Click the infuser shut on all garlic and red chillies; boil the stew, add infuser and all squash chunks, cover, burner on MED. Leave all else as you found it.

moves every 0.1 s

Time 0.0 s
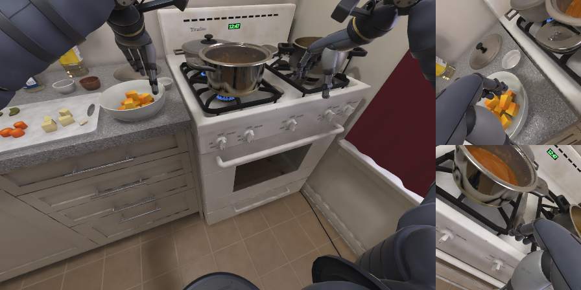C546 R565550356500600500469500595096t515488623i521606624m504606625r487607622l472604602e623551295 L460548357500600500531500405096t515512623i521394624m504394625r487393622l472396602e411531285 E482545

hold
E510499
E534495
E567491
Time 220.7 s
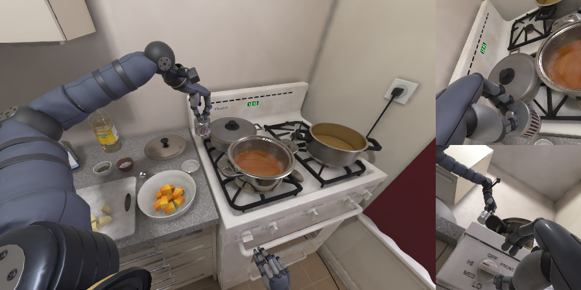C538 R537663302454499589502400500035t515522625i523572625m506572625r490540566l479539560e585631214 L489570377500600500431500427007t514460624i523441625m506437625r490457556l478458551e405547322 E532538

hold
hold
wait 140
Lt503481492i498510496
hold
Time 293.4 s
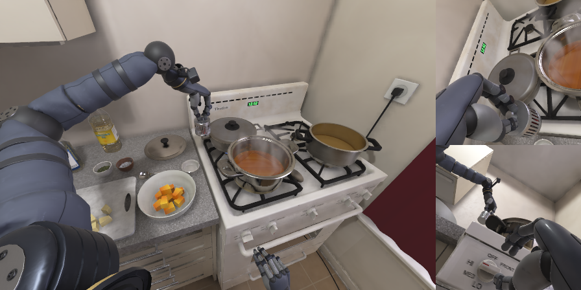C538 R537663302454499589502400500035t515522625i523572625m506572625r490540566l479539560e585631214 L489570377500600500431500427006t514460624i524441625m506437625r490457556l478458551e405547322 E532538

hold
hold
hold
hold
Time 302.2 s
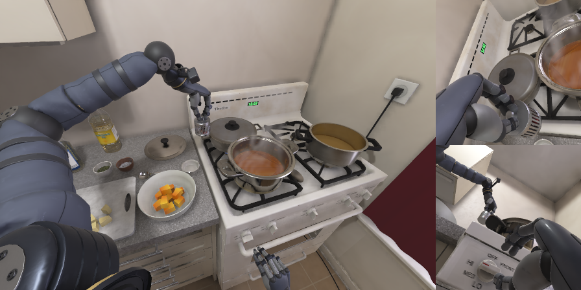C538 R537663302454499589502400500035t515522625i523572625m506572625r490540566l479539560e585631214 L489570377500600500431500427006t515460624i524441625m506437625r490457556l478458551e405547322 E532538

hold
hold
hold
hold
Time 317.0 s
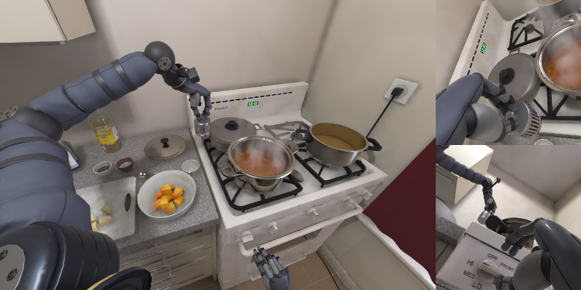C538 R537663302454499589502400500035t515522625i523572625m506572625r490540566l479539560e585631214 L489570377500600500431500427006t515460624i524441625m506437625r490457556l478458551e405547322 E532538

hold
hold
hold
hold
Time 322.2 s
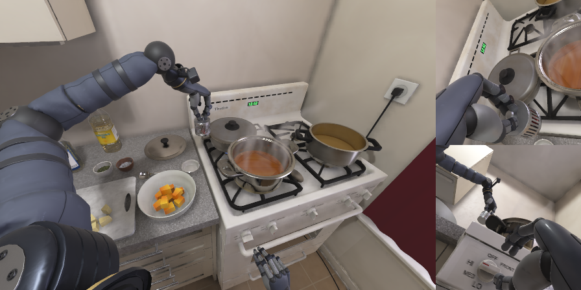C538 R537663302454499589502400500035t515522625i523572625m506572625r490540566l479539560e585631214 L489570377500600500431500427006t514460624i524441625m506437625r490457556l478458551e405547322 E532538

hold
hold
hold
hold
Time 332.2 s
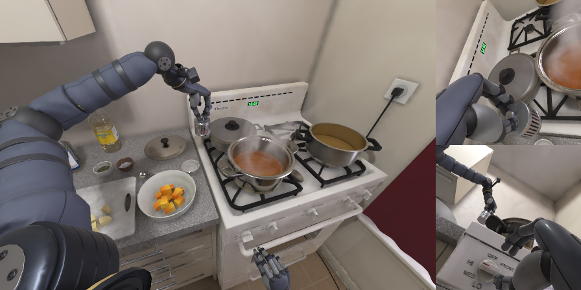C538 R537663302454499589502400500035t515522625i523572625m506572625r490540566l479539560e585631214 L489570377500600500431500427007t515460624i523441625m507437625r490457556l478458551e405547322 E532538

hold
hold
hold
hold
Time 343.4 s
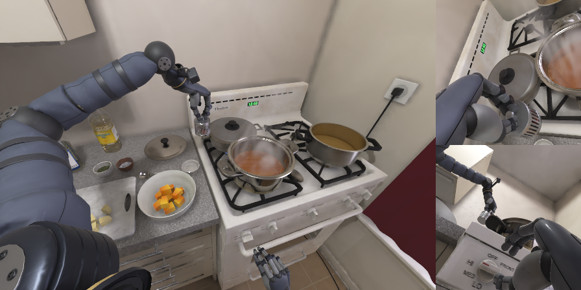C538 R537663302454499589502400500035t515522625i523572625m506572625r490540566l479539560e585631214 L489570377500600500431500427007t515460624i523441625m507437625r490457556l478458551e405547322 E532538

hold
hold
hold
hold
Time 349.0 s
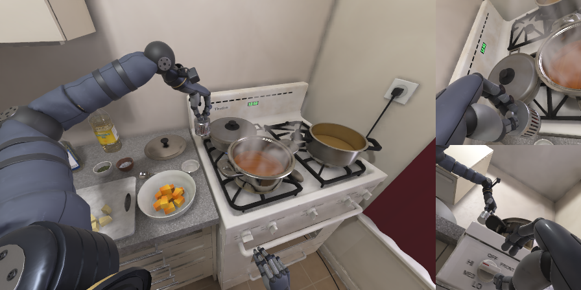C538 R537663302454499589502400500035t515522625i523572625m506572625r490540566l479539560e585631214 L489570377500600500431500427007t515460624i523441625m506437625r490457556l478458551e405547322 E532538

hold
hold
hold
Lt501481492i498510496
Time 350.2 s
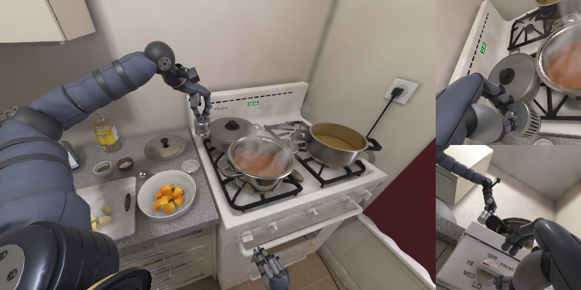C538 R537663302454499589502400500035t515522625i523572625m506572625r490540566l479539560e585631214 L489570377500600500431500427006t514460624i523441625m506437625r490457556l478458551e405547322 E532538

hold
hold
hold
hold
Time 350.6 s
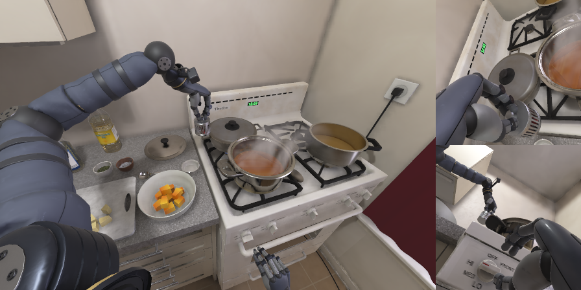C538 R537663302454499589502400500035t515522625i523572625m506572625r490540566l479539560e585631214 L489570377500600500431500427006t514460624i523441625m506437625r490457556l478458551e405547322 E532538

hold
hold
hold
hold
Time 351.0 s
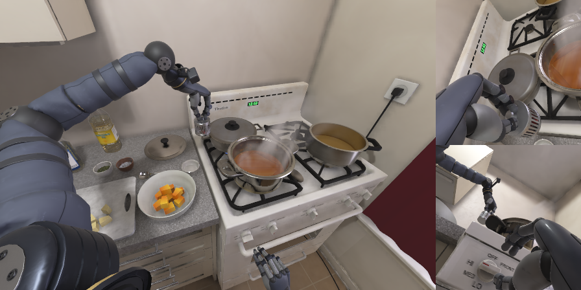C538 R537663302454499589502400500035t515522625i523572625m506572625r490540566l479539560e585631214 L489570377500600500431500427006t514460624i523441625m506437625r490457556l478458551e405547322 E532538

hold
hold
hold
hold
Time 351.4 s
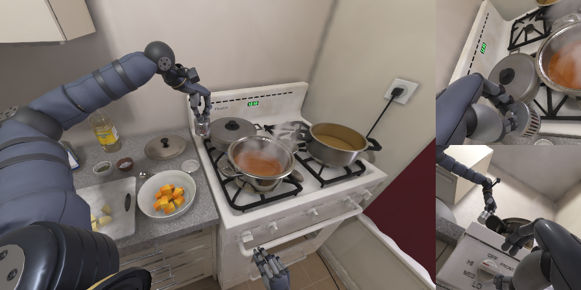C538 R537663302454499589502400500035t515522625i523572625m506572625r490540566l479539560e585631214 L489570377500600500431500427006t514460624i523441625m506437625r490457556l478458551e405547322 E532538

hold
hold
hold
hold
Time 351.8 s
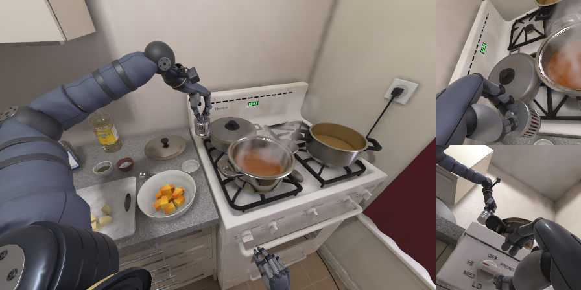C538 R537663302454499589502400500035t515522625i523572625m506572625r490540566l479539560e585631214 L489570377500600500431500427006t514460624i523441625m506437625r490457556l478458551e405547322 E532538

hold
hold
hold
hold
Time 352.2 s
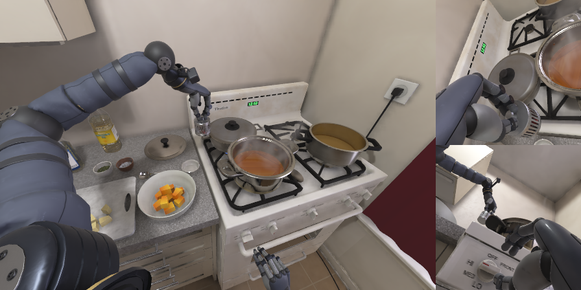C538 R537663302454499589502400500035t515522625i523572625m506572625r490540566l479539560e585631214 L489570377500600500431500427006t514460624i523441625m506437625r490457556l478458551e405547322 E532538

hold
hold
hold
hold
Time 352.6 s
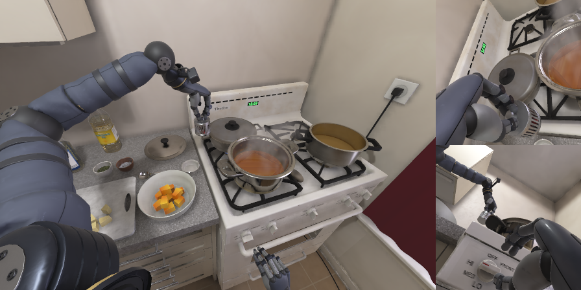C538 R537663302454499589502400500035t515522625i523572625m506572625r490540566l479539560e585631214 L489570377500600500431500427006t514460624i523441625m506437625r490457556l478458551e405547322 E532538

hold
hold
hold
hold
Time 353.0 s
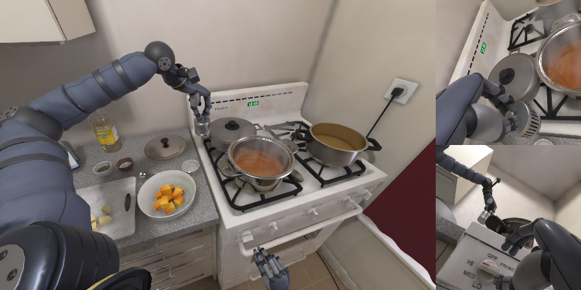C538 R537663302454499589502400500035t515522625i523572625m506572625r490540566l479539560e585631214 L489570377500600500431500427006t514460624i523441625m506437625r490457556l478458551e405547322 E532538

hold
hold
hold
hold
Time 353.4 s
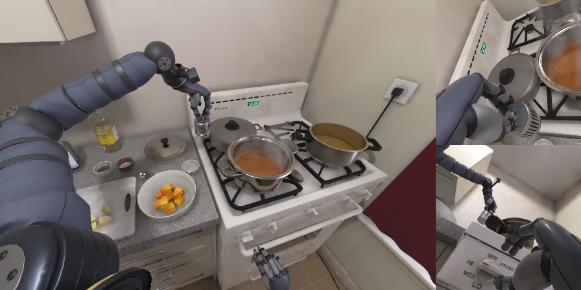C538 R537663302454499589502400500035t515522625i523572625m506572625r490540566l479539560e585631214 L489570377500600500431500427006t514460624i523441625m506437625r490457556l478458551e405547322 E532538

hold
hold
hold
Lt503481492i498509497
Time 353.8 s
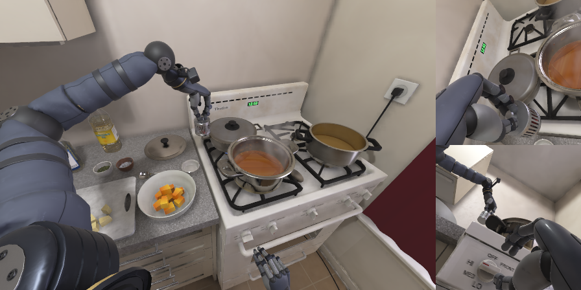C538 R537663302454499589502400500035t515522625i523572625m506572625r490540566l479539560e585631214 L489570377500600500431500427006t514460624i523441625m506437625r490457556l478458551e405547322 E532538

hold
hold
hold
hold
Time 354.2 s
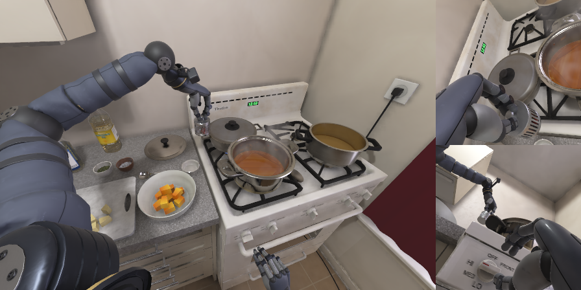C538 R537663302454499589502400500035t515522625i523572625m506572625r490540566l479539560e585631214 L489570377500600500431500427007t514460624i523441625m506437625r490457556l478458551e405547322 E532538

hold
hold
hold
hold
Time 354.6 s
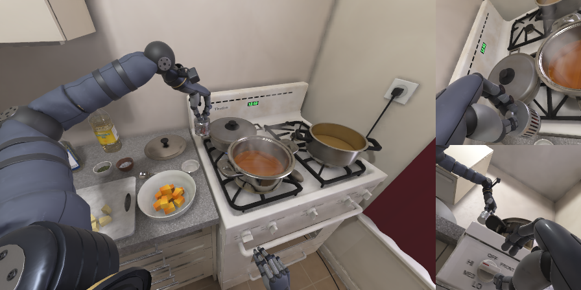C538 R537663302454499589502400500035t515522625i523572625m506572625r490540566l479539560e585631214 L489570377500600500431500427007t514460624i523441625m506437625r490457556l478458551e405547322 E532538

hold
hold
hold
hold
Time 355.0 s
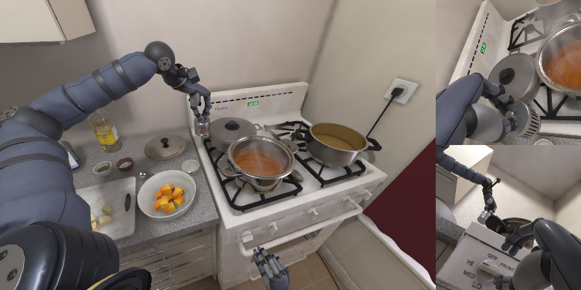C538 R537663302454499589502400500035t515522625i523572625m506572625r490540566l479539560e585631214 L489570377500600500431500427007t514460624i523441625m506437625r490457556l478458551e405547322 E532538

hold
hold
hold
hold
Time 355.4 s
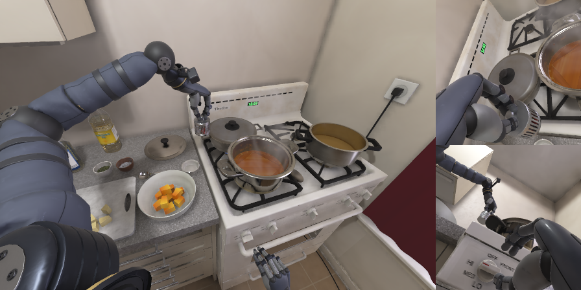C538 R537663302454499589502400500035t515522625i523572625m506572625r490540566l479539560e585631214 L489570377500600500431500427007t514460624i523441625m506437625r490457556l478458551e405547322 E532538

hold
hold
hold
hold
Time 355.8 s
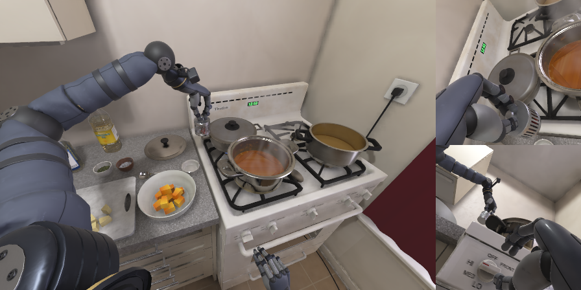C538 R537663302454499589502400500035t515522625i523572625m506572625r490540566l479539560e585631214 L489570377500600500431500427007t514460624i523441625m506437625r490457556l478458551e405547322 E532538

hold
hold
hold
hold
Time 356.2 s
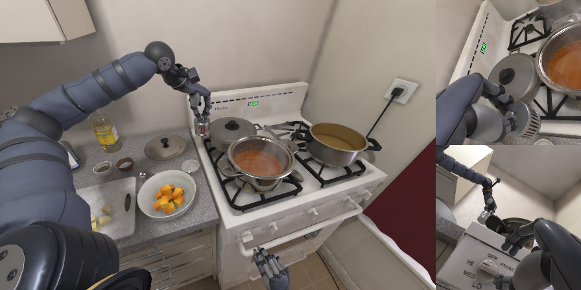C538 R537663302454499589502400500035t515522625i523572625m506572625r490540566l479539560e585631214 L489570377500600500431500427007t514460624i523441625m506437625r490457556l478458551e405547322 E532538

hold
hold
hold
hold
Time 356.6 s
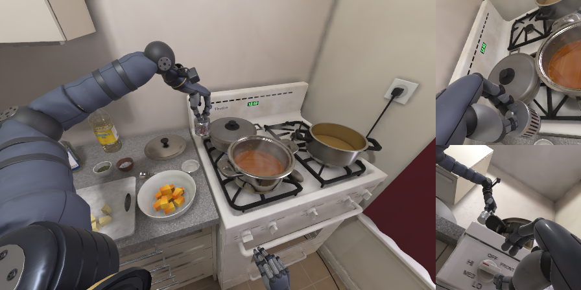C538 R537663302454499589502400500035t515522625i523572625m506572625r490540566l479539560e585631214 L489570377500600500431500427007t514460624i523441625m506437625r490457556l478458551e405547322 E532538

hold
hold
hold
hold
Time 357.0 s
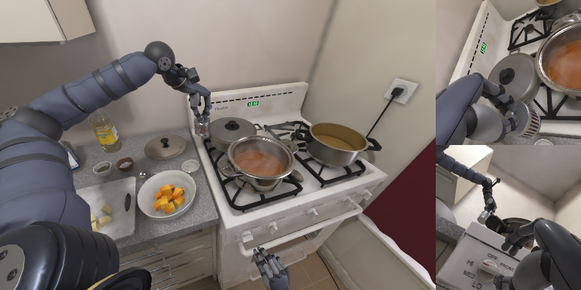C538 R537663302454499589502400500035t515522625i523572625m506572625r490540566l479539560e585631214 L489570377500600500431500427007t514460624i523441625m506437625r490457556l478458551e405547322 E532538

hold
hold
hold
hold
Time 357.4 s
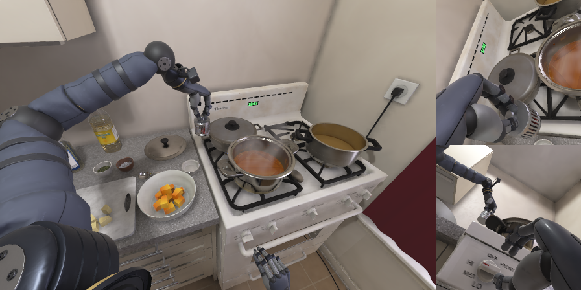C538 R537663302454499589502400500035t515522625i523572625m506572625r490540566l479539560e585631214 L489570377500600500431500427007t514460624i523441625m506437625r490457556l478458551e405547322 E532538

hold
hold
hold
hold
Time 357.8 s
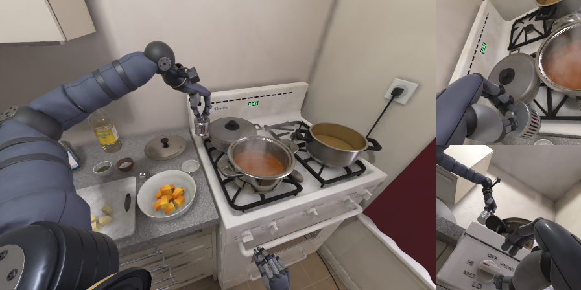C538 R537663302454499589502400500035t515522625i523572625m506572625r490540566l479539560e585631214 L489570377500600500431500427007t514460624i523441625m506437625r490457556l478458551e405547322 E532538

hold
hold
hold
hold
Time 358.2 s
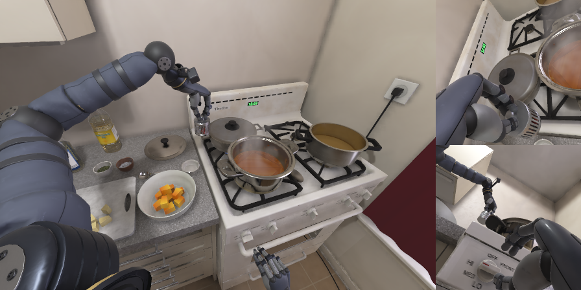C538 R537663302454499589502400500035t515522625i523572625m506572625r490540566l479539560e585631214 L489570377500600500431500427007t514460624i523441625m506437625r490457556l478458551e405547322 E532538

hold
hold
hold
hold
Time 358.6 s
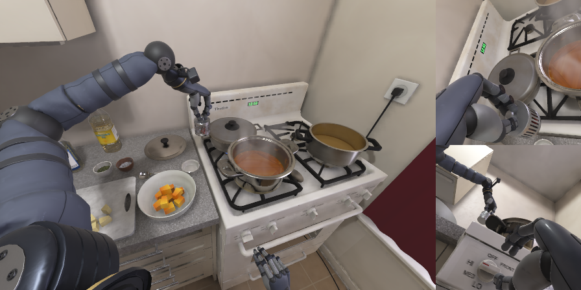C538 R537663302454499589502400500035t515522625i523572625m506572625r490540566l479539560e585631214 L489570377500600500431500427007t514460624i523441625m506437625r490457556l478458551e405547322 E532538

hold
hold
hold
hold
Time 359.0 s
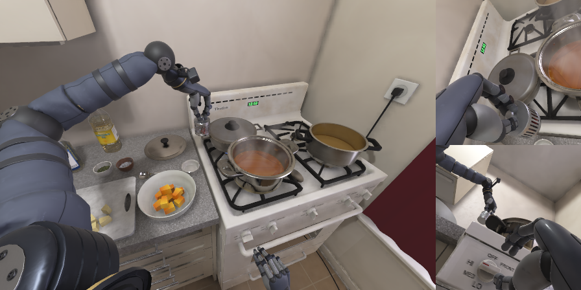C538 R537663302454499589502400500035t515522625i523572625m506572625r490540566l479539560e585631214 L489570377500600500431500427007t514460624i523441625m506437625r490457556l478458551e405547322 E532538

hold
hold
hold
hold
